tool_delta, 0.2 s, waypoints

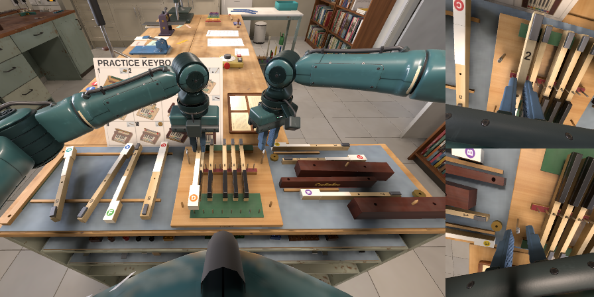R 123 366 389, 0 100 0, -90 0 -44, 21. L -66 363 374, -1 100 4, 100 1 1, 11. Base. Head 0 45. Camera 488, 0 70 71, 100 0 0

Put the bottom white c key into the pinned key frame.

R528407502501500421500 L499516517500501500489 B500500500 E500500
